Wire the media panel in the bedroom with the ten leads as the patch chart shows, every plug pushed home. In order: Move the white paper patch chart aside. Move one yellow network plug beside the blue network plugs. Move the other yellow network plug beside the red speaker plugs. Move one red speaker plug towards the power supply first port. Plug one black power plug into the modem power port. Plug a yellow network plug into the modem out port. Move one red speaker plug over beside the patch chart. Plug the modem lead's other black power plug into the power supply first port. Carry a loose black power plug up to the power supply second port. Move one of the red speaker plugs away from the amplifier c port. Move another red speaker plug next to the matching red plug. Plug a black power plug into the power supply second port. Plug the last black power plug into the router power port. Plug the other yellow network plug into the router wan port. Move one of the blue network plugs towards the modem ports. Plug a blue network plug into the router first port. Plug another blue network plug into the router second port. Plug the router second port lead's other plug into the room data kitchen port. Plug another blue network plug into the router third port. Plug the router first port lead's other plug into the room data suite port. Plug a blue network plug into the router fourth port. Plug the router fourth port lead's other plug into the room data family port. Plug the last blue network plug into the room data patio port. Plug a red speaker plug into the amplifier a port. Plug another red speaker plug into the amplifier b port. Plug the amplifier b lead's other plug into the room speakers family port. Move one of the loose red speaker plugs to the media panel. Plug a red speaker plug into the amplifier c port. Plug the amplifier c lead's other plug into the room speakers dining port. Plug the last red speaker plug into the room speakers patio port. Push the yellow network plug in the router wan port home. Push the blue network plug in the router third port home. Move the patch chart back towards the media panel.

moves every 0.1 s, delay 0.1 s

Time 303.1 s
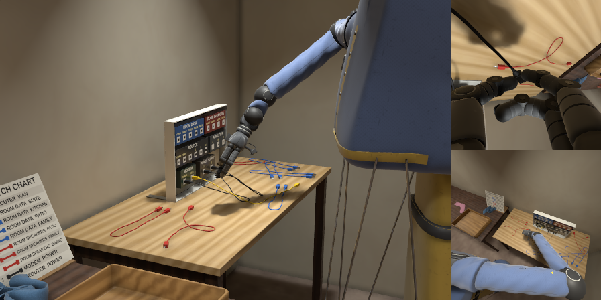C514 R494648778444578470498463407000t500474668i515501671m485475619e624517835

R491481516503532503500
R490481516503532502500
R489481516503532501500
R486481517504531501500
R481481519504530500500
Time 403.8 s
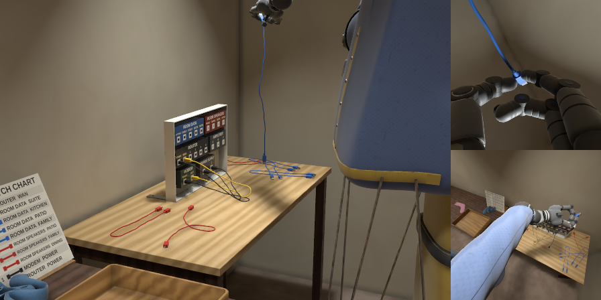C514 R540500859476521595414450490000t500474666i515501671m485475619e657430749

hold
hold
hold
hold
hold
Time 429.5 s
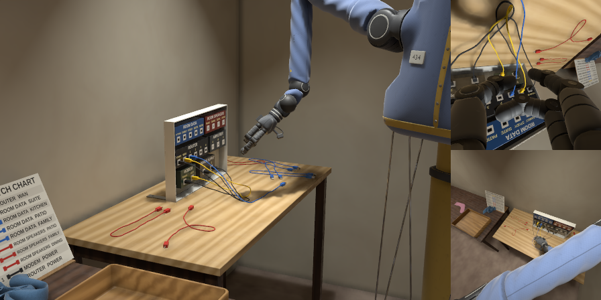C514 R519635817430567476492459409000t500472674i515513678m485475619e585472861

B464464536
B466466534
B468469532
B470471530
B472474527
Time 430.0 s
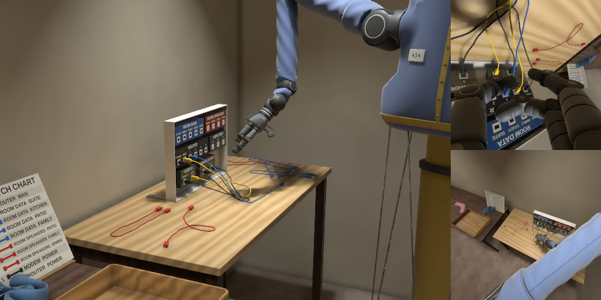C514 R511635819434567467504459409000t500472674i515513678m485475619e568472873

B475476524
B479479521
B482482518
B485486515
B488489512
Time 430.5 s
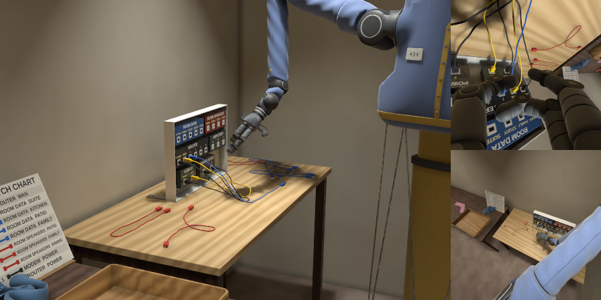C514 R506635821436567462511459409000t500472674i515513678m485475619e560471877

B491492509
B494494506
hold
hold
hold
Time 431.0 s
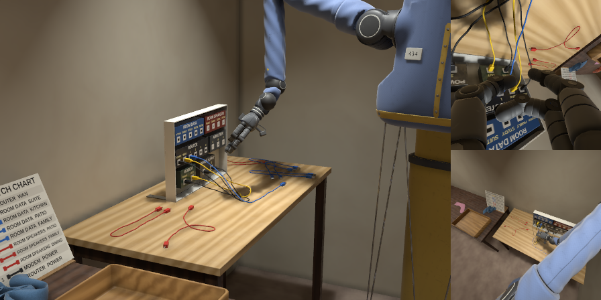C514 R505635821437567461513459410000t500472674i515513678m485475619e557471879

hold
hold
hold
R509504511500493499500
R517507522500486499500
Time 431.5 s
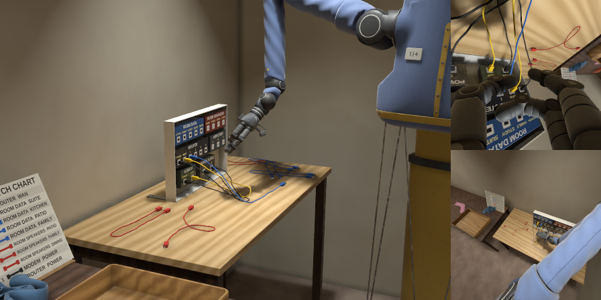C514 R506636822439568459516459410000t500472674i515513678m485475619e557471879

R526511535500478498500
R532514544500473498500
R535516550500470497500
R537516551500470497500
R537516552501470498500
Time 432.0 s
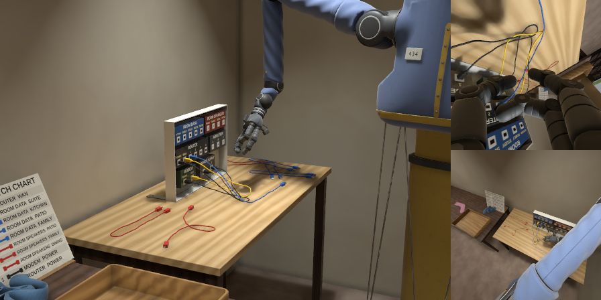C514 R520641841463570439549459423000t500472674i515513678m485475619e554473877

R538516552501470498500
R538517551501470498500
R538517551502470498500
R538516551502470498500
R538516550503470498500
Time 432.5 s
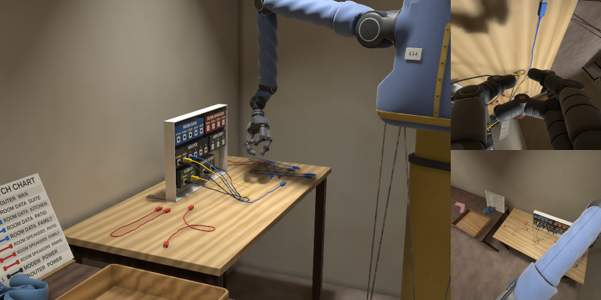C514 R540650868502572431580458458000t500472674i515513678m485475619e549485877

R538517550503470499500
R538516549503470499500
R536515546503472499500
R533514542503474499500
R532514541503475500500
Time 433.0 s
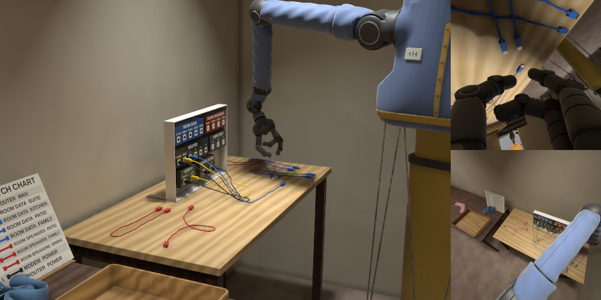C514 R560657894536574444591458501000t500472674i515513678m485475619e545497875

R532514540503475500500
R532514539504475500500
R532516540504475500500
R532518539504475501500
R527525532503479501500
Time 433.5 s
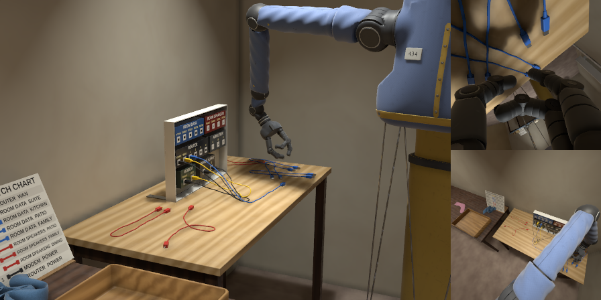C514 R577666918556577469581457541000t500472674i515513678m485475619e541505872

R519530521503486500500
R510529510502492500500
R504523504
R502513500
hold
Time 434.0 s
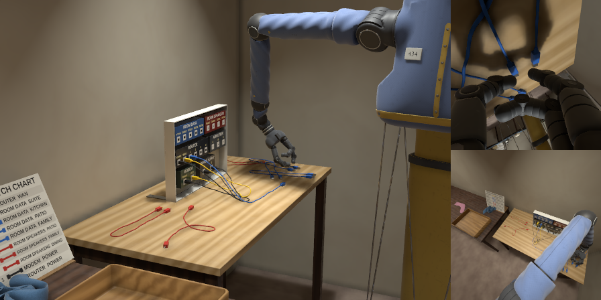C514 R583678925560577478575457551000t500472674i515513678m485475619e543514875

R500501499
hold
hold
R501500499
R501500499t500486498
Rt500499497
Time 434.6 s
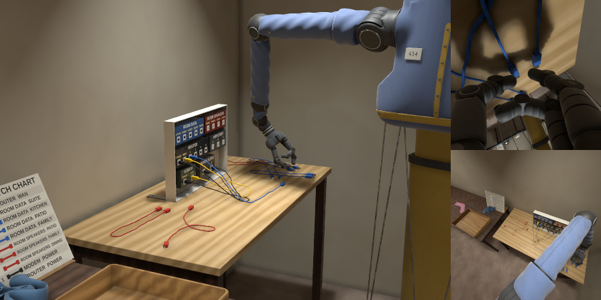C514 R582678924560577479575457551000t500472674i515513678m485475619e542514875

hold
hold
Rt500503499
hold
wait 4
R498504498
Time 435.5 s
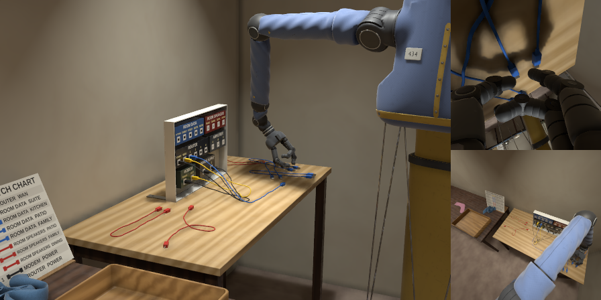C514 R582678924560577479575457551000t500472670i515513678m485475619e542514875

R495508496500501500500
R495510496
R497510497501501500500
R500508498
R501506499
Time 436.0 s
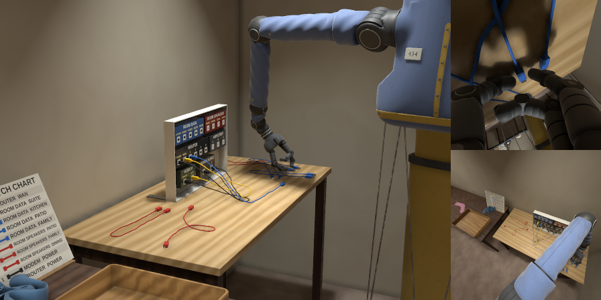C514 R580682923559577478575456549000t500472670i515513678m485475619e544517876

R501503500
R501502500t500501497
Rt500500496
Rt500498496
Rt500500499
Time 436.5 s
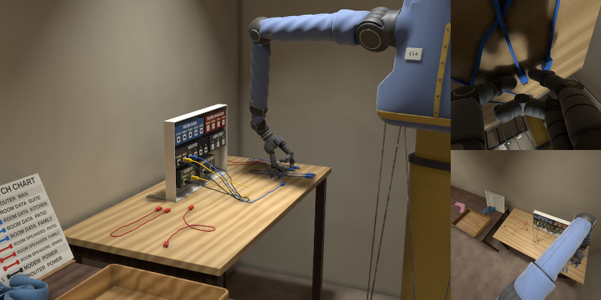C514 R580683923559577478575456549000t500473666i515513678m485475619e544517876

Rt500500503
Rt500500504
R501499500
Rt500500501
Rt500502498
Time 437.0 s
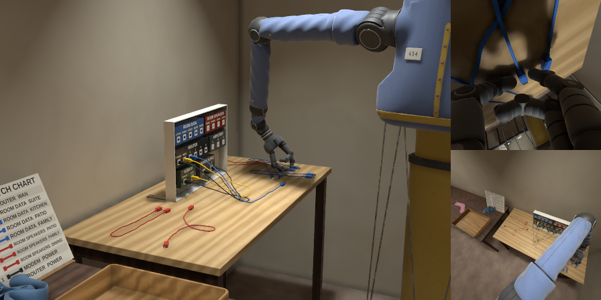C514 R580683923559578478575456549000t500473669i515513678m485475619e544517876

Rt500503495
Rt500502496
R501500499t500498501
R501501498499501500500t500497504
R501502498t500497504
Rt500498503
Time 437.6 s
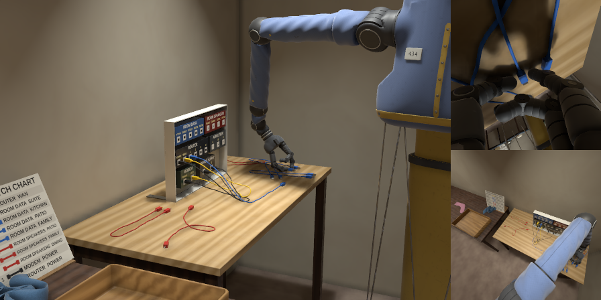C514 R580683923559577477576456549000t500474667i515513678m485475619e544518876

R502501499t500498501
Rt500499499
Rt500499497
Rt500499496i500483491
Rt500499495i500480489
Rt500500499i500480489
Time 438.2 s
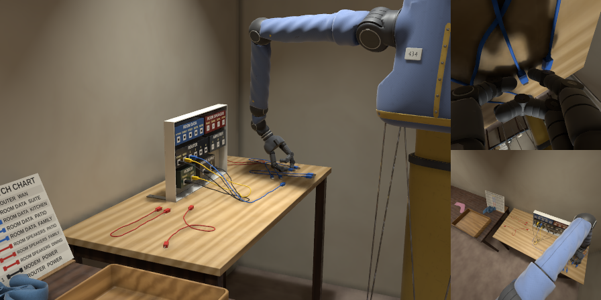C514 R581683923559577477576457549000t500473665i515506674m485475619e544518876

Rt500501503i500478485
Rt500507504i500478485
Rt500511503i500478484
Rt500515501
Rt500518498
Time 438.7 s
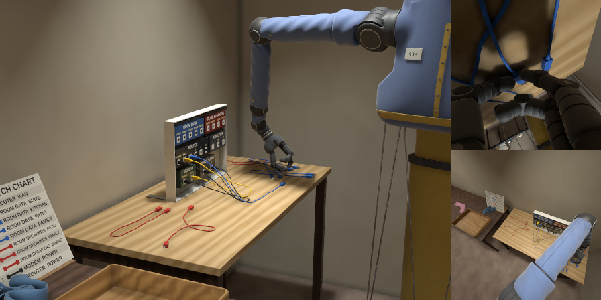C514 R580683923559577477576457549000t500472668i515499671m485475619e544518876

Rt500519494
Rt500516493
hold
hold
hold
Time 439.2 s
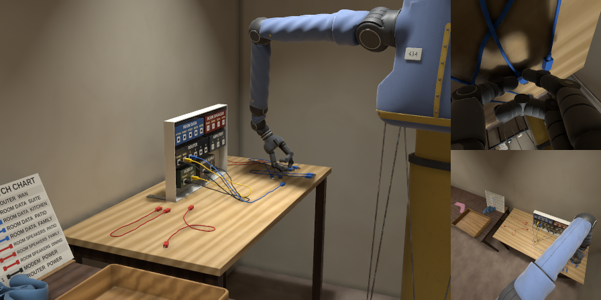C514 R580683923559577477576457549000t500476668i515502672m485475619e544518876

R502488499
R501473499500501500500
R496457495500505500500
R491452488500511500500
R484462480499518500500
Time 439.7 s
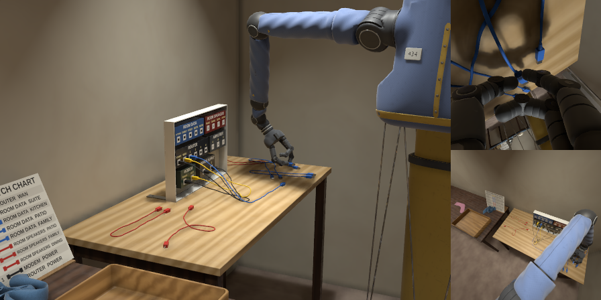C514 R579670922558578475578457545000t500476668i515502672m485475619e540506872

R480477474498523500500
R479487472498526500500
R478490472498527500500e513504515
R477491470498528500500
R475490465498532501500
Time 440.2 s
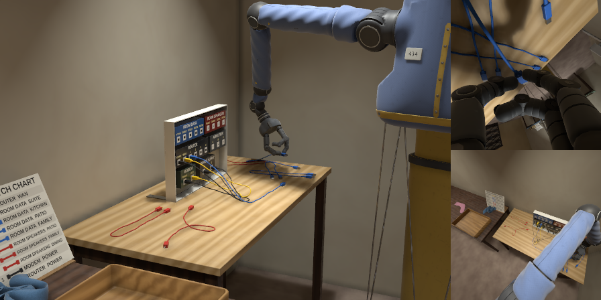C514 R569660909543578454590457512000t500476668i515502672m485475619e543501875

R475489464498532501500
R475489464498532501500
R474489465498532502500
R475489465498532502500
R475489464498531502500
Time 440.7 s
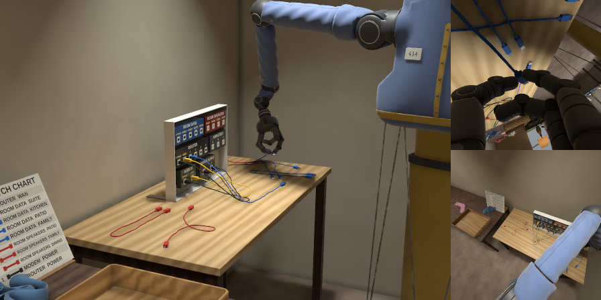C514 R556654892514577438585458467000t500476668i515502672m485475619e546497877

R475489464499531501500
R475489464499531501500
R475489464500531502500e508478502
R475489464500531502500e510475502
R475489464500530501500e510475501
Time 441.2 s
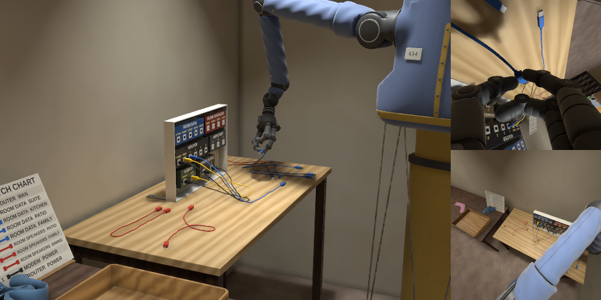C514 R542649874478577440556459428000t500476668i515502672m485475619e549485877

R476489463500530501500e508478499
R476489464501530501500
R475489464501530501500
R475489463501530501500
R475489463501530501500
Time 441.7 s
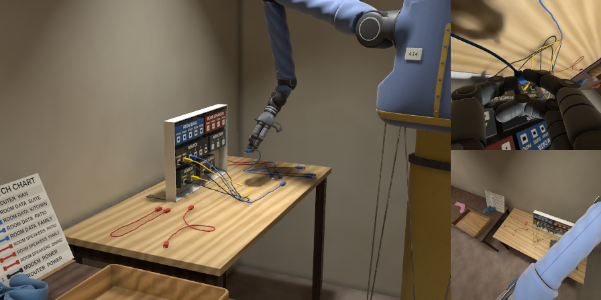C514 R527643856448576461510460409000t500476668i515502672m485475619e554472876

R475489463501530501500
R476490464501529500500
R478490466501527500500
R478490469502525500500
R481492475502520500500e492496491
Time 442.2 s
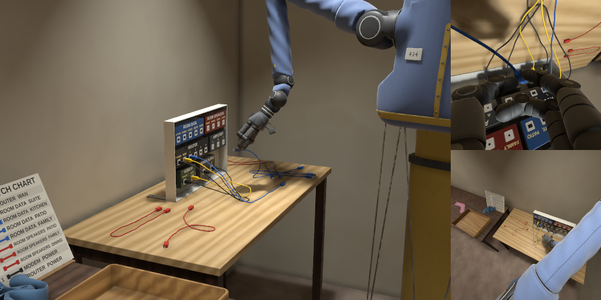C514 R514638838435576493463461416000t500476668i515502672m485475619e556467876

R483493482501516500500e487495485
R484495486501514500500e484495482
R484495486501513500500e483498482
R474493492501512500500e487499487
R459491504501511499500e493499492
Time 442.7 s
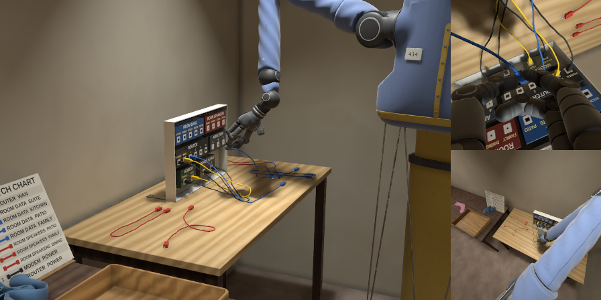C514 R504634829436575514440461430000t500476668i515502672m485475619e550466870

R450497515501508499500
R450507521
R462519519
R477527512
R489527506
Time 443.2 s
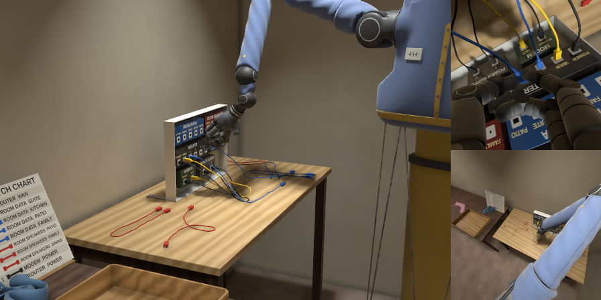C514 R481635835438576522432462437000t500476668i515502672m485475619e547469869

R496521503
R499511502
R501504500
hold
hold
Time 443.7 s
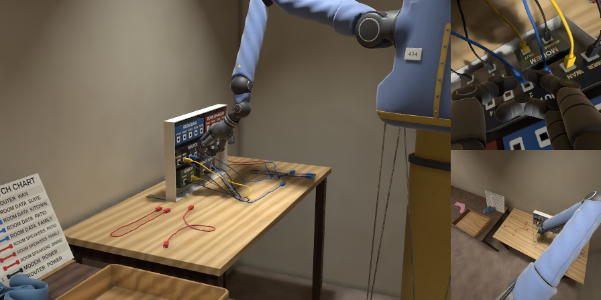C514 R477644837438576522432462437000t500476668i515502672m485475619e545478870

hold
hold
hold
R502501501
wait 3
R499499500502501499500
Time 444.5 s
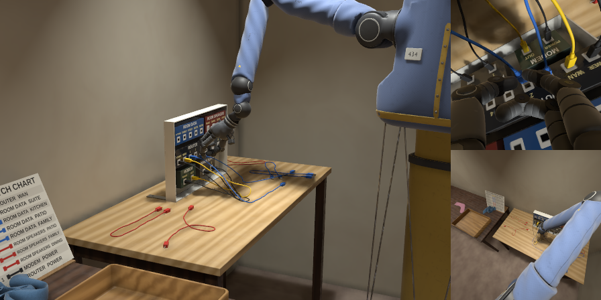C514 R477645837438576522432462437000t500476668i515502672m485475619e545478870

R497499501504503498500
R495499501506503497500
R496499501506503497500
R496499501
R497499501
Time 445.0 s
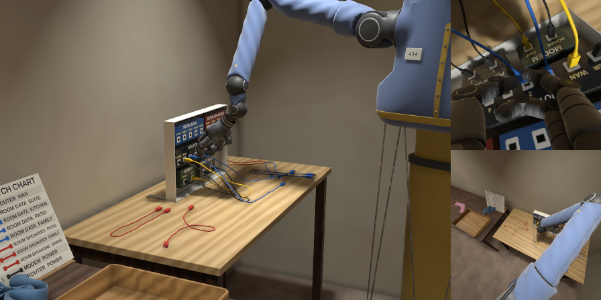C514 R475644838442576529429469437000t500476668i515502672m485475619e544483871

R498500502501501500500
R499500501
R499500501
R498500501500500499500
hold
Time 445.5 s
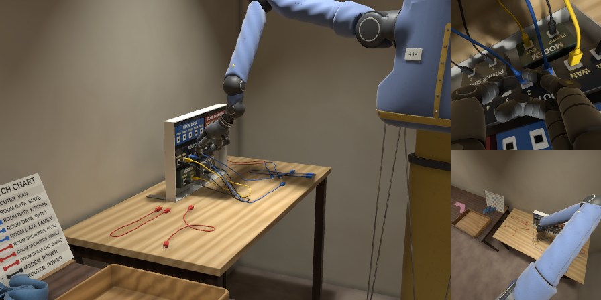C514 R473644839443576531428471438000t500476668i515502672m485475619e544484871

hold
R500500501
hold
hold
R500500501499500500500
hold
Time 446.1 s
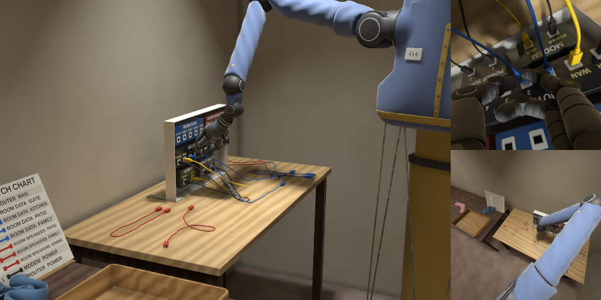C514 R473644839444577531427471438000t500475668i515502672m485475619e544484871

R500499501500500499500
R499500501
R499500501501500503500
R500500501503500507500
R502501500504500509500
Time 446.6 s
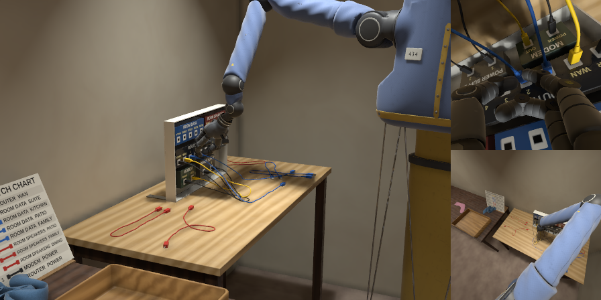C514 R473644839441575531428470437000t500475668i515502672m485475619e544485871

R502500500504500509500
R501500500503500506500
hold
R501499501
hold
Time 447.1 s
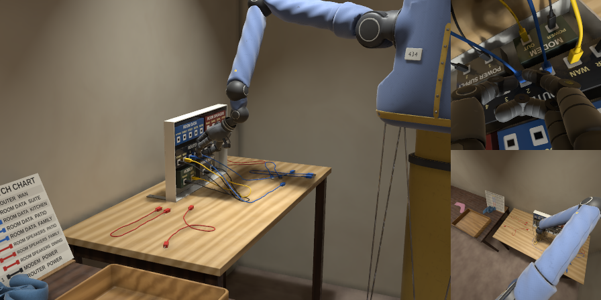C514 R473644839436568534431467436000t500475668i515502672m485475619e543489871

Rt500507500
Rt500515497
Rt500522493
Rt500528488
Rt500530487
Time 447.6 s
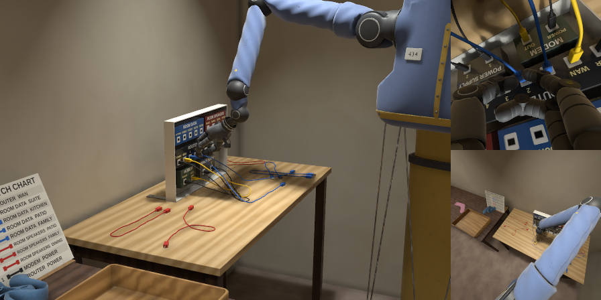C514 R473644839436568534431467436000t500477670i515504673m485475619e543488871

R499500500t500530487
hold
hold
hold
hold
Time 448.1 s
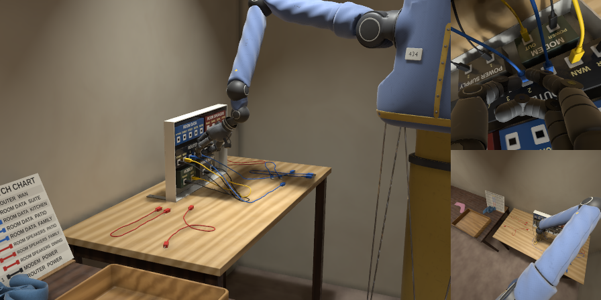C514 R474644839436569534431467436000t500482670i515508674m485475619e543489871

R496500501
R493500502
R491500503
R490500503
R488500504
